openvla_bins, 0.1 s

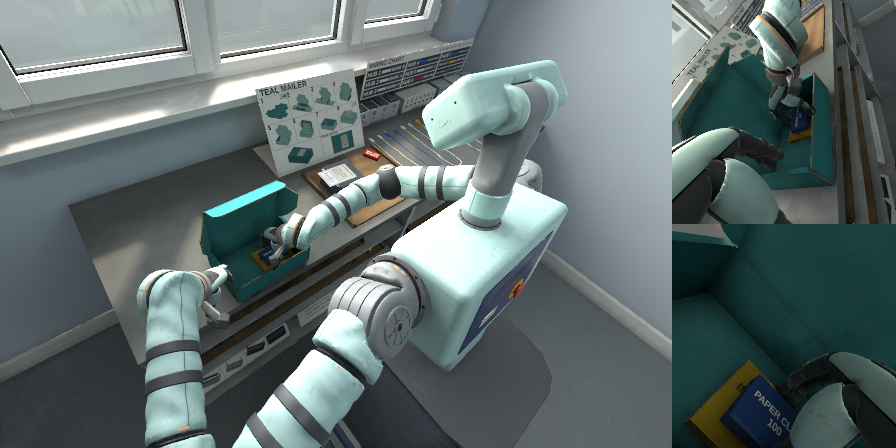R -182 79 949, -14 65 75, -66 -63 42, 57, tips 13 3 105, 18 73 105, 3 73 105. L -246 157 701, -14 65 75, -18 73 -66, 81, tips 13 11 103, 18 -89 104, 3 -89 105. Base. Camera 1537, 14 -65 -75

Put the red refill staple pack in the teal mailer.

128 127 127 128 128 128 184 128 128 128 128 128 128 128 128 128 128 128 128 128 128 128 255 128 128 128 128 128 128 128 128 128 128 128 128
